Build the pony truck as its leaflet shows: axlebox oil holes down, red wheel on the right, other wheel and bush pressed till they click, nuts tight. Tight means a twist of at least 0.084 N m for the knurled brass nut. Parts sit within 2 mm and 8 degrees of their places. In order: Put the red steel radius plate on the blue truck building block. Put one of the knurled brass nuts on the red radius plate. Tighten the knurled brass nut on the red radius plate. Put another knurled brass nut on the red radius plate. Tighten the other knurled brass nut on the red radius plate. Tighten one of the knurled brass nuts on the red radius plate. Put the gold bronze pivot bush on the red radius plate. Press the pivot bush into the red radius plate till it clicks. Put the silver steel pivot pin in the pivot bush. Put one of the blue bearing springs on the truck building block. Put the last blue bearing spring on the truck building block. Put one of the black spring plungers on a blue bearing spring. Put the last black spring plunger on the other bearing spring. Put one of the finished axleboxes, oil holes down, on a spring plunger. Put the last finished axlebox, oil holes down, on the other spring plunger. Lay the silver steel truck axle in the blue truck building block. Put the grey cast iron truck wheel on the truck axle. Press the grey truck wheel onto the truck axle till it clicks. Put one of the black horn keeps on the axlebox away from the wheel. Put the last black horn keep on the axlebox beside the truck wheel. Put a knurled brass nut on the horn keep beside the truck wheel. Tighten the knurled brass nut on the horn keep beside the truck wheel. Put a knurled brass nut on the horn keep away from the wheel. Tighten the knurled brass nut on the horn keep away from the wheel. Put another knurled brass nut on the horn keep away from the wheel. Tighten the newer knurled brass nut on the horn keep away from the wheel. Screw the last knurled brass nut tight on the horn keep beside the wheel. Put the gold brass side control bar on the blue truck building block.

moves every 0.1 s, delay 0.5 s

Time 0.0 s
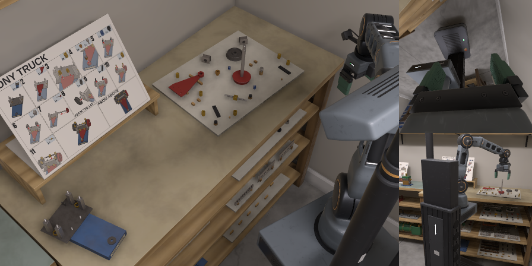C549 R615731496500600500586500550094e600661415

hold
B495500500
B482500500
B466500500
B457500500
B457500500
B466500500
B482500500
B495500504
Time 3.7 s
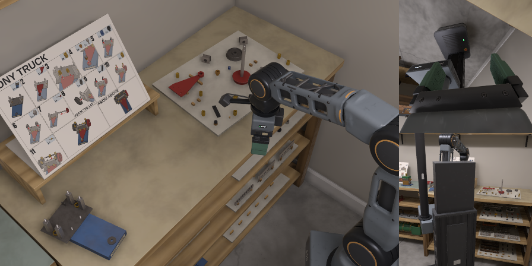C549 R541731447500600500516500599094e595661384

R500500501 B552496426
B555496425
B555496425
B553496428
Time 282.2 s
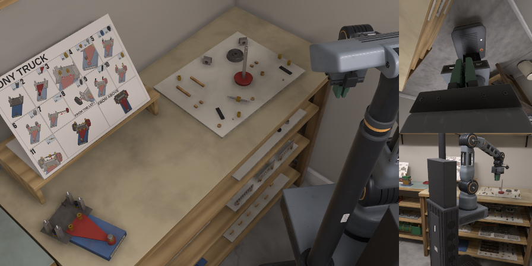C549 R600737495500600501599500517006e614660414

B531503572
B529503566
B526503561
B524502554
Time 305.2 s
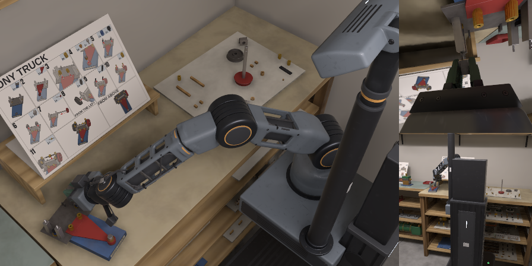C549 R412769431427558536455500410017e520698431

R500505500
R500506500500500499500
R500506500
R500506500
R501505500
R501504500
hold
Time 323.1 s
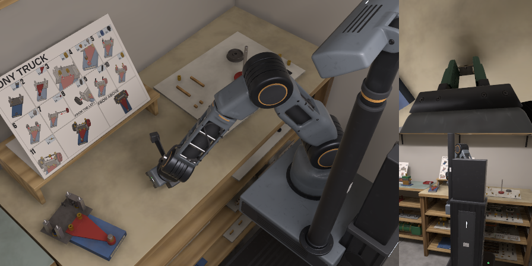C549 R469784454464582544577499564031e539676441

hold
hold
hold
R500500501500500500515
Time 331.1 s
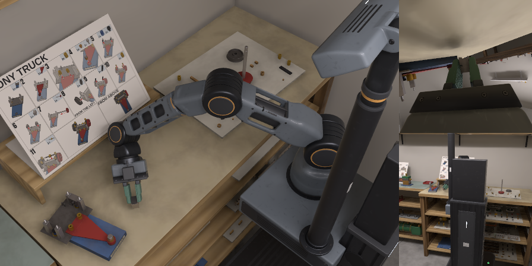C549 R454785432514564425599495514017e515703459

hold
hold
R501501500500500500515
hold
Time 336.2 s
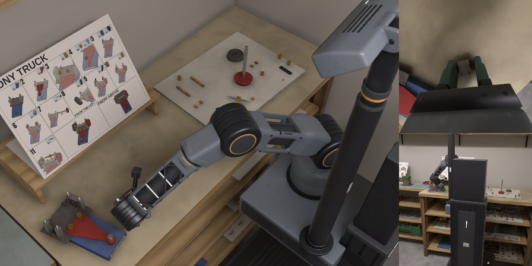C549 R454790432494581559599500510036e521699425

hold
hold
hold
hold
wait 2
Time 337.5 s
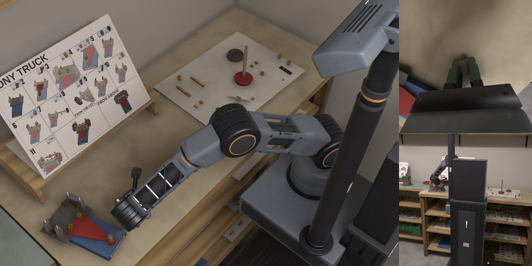C549 R454791432494581559599500510017e521700425

R489491495502475488500
R489492496503474488500
R489493496503473489500
R489493495504473489500
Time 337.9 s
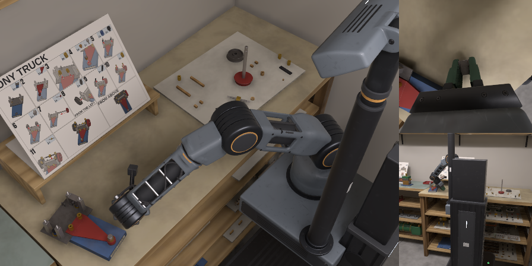C549 R453787431492581558598496518017e522698426

R489493495505474489500
R488493495505474489500
R488494495505474489500
R488494495506474489500
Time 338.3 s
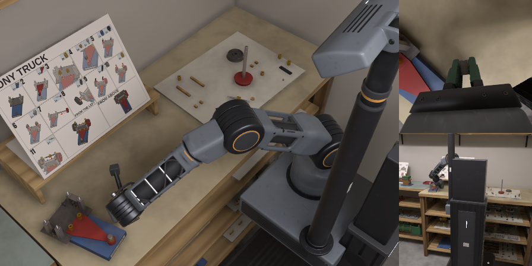C549 R448782429486581557584480550017e523697425

R488494495507474489500
R488494494508474490500
R488495495508474490500
R488495495509474490500
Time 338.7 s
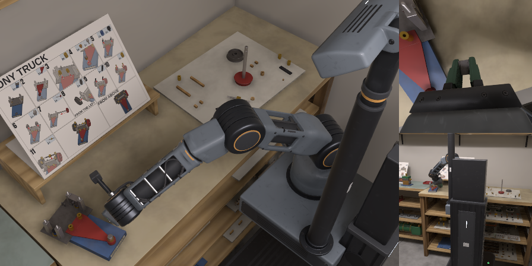C549 R443780427477581555555464576017e523696425

R488494495509474490500
R488494494510474490500
R488495494510475491500
R488495494511475491500
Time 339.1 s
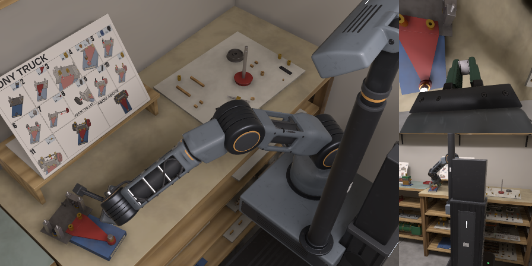C549 R438777425470580552517450585017e523697425

R488495495512475491500
R488495495512475491500
R487495494512476491500
R487495494513476492500
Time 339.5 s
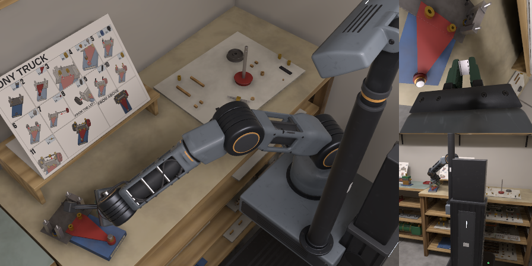C549 R433775423462578550477440576017e523697425

R487495494514476492500
R488495495514476492500
R488495495515476492500
R488496495515476492500
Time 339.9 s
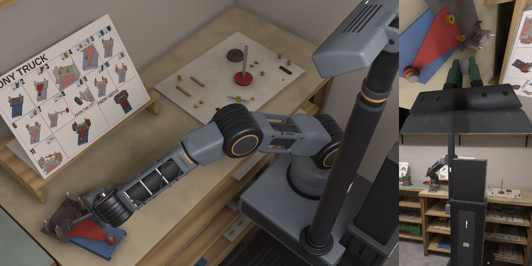C549 R428773420455576547444435551017e522699424

R488496494516477493500
R487496494516477493500
R488496494517478493500
R488496495517478493500
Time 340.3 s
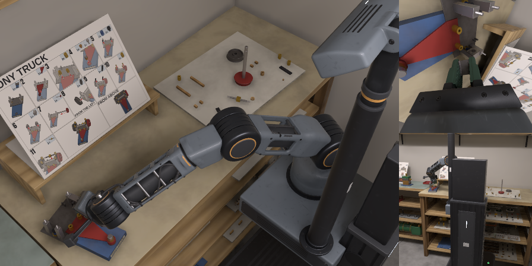C549 R422771418448573545424436515017e521701423

R488496494518478494500
R487496494518478494500
R487496494519479494500
R487496495519479494500
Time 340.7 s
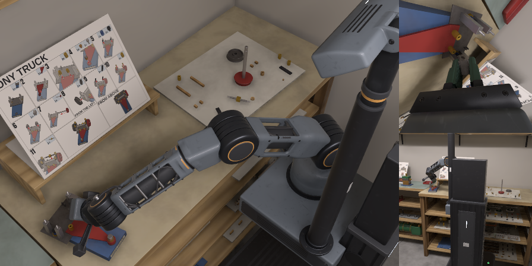C549 R417770415441569542419447474017e520703423

R487496494519480495500
R486497493517483495500
R485501492513487497500
R485504493508492498500
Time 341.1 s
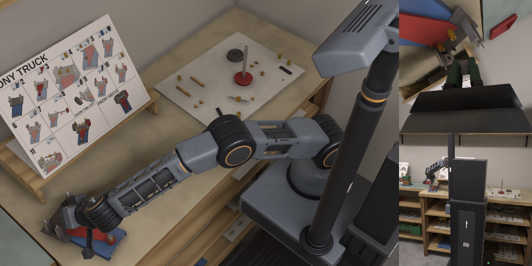C549 R412768413435565539429467437017e519706422

R490506496504496499500
R495506498
R498504499
hold
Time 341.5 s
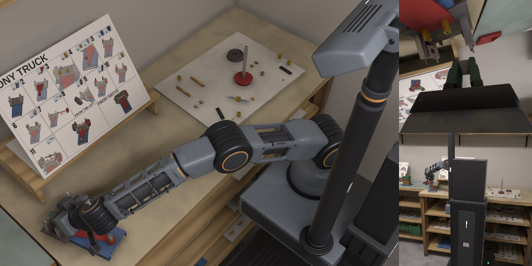C549 R406767411429560537449492414017e517711421

hold
hold
hold
R500501500
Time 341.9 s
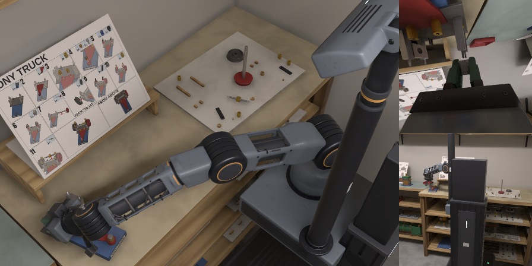C549 R401769409428559536456500410017e514719420

R500502500
R500505501
R499506501
R499507501
R500506500
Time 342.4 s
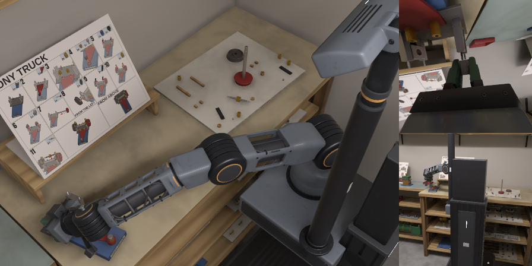C549 R401770408427559536455500410017e514720420

R500504500
R500503500
R500504500
hold
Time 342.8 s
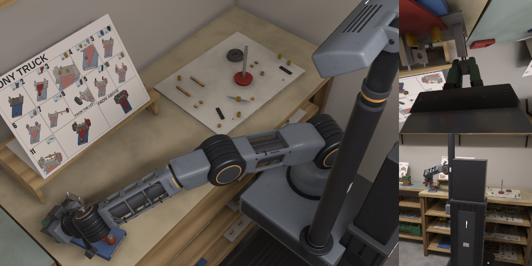C549 R401771409428559536455500410017e514721420

hold
R500503500
R500502500
R499501500
R499501501
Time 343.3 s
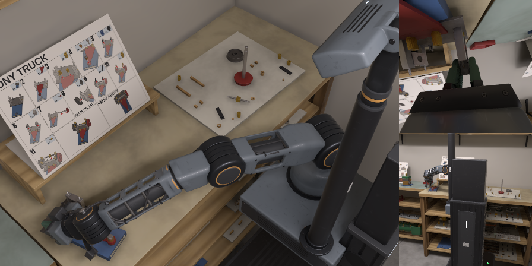C549 R401773409427558536456500410017e514723420

R498502501
hold
R499501500
R499502500
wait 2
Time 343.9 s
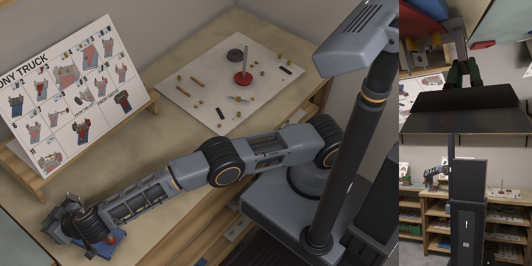C549 R401773409428559536455500410017e514723420

hold
R500502500
R500505500
R500509500
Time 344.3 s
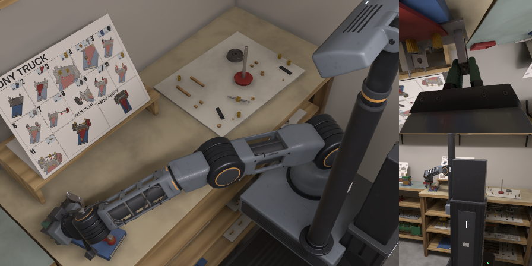C549 R401774409428559536455500410017e513724420

R500511500
R500511500
R500509500
R500506500
R500504500
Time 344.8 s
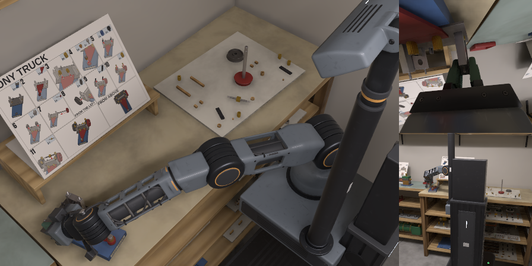C549 R401775409428559536456500410017e513724420

hold
hold
R500501500500500499510
R500501500500500499509
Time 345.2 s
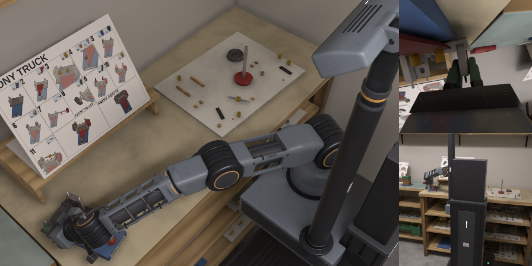C549 R401780409428559536455500410017e513727420

R500501500500500500500
hold
R500501500
hold
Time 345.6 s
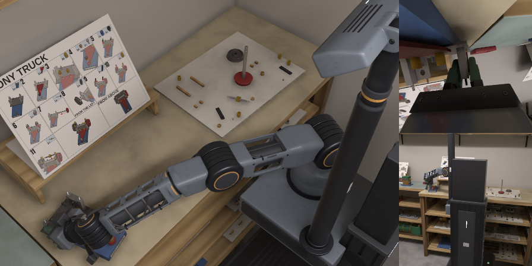C549 R401780409427559536455500410017e513727420

hold
hold
R500495500
R500490500
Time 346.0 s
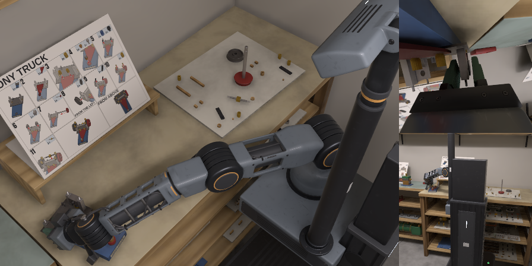C549 R401781409428559536455500410026e513728420

R500482500
R502475502
R506470505499501500500
R512471509497502500500
R518476515492506501500
R524481520486510502500
R529485523481515502500
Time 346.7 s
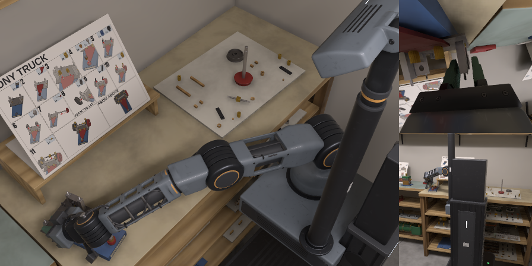C549 R401777409428559536456500410026e513725420

R531487524479517502500
R531489524478519502500
R531490524478520501500
R531491524478520501500
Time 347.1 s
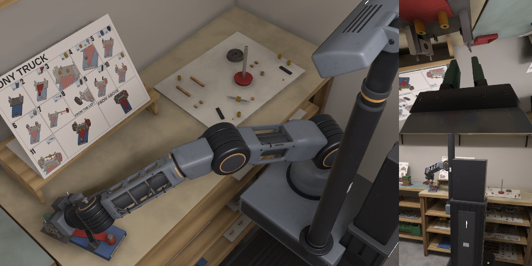C549 R405765412428560536452495412026e517710423

R532491524479521501500
R532491525479522501500
R532491524480522501500
R532492525481522501500
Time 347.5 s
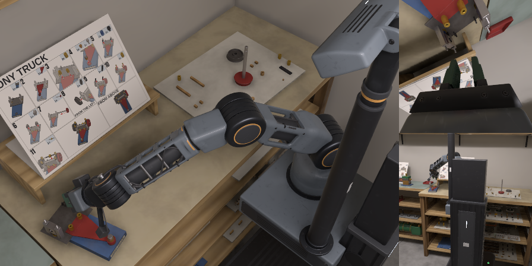C549 R418759422434567533435470431026e525692429

R532492524481523500500
R532492525481524499500
R532492525482524499500
R532493524483524499500
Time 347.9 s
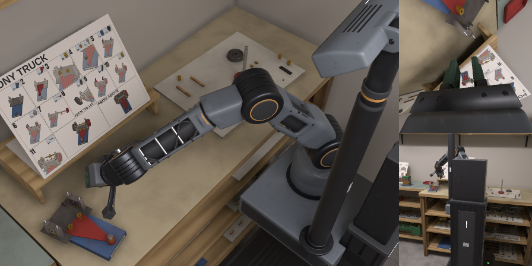C549 R431755432441576529420451465026e534680436

R532492524484525499500
R532492525484525499500
R532493525485525498500
R532493524486526498500
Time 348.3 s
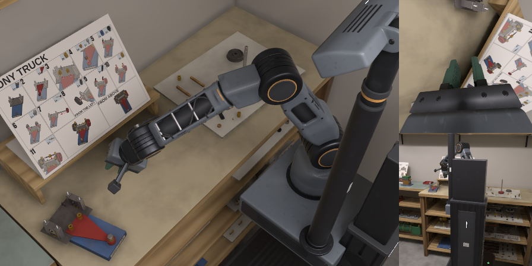C549 R445752442449582525416446507026e544672442

R532493524486526498500
R532493524487526497500
R532493525488526497500
R532493524488527497500
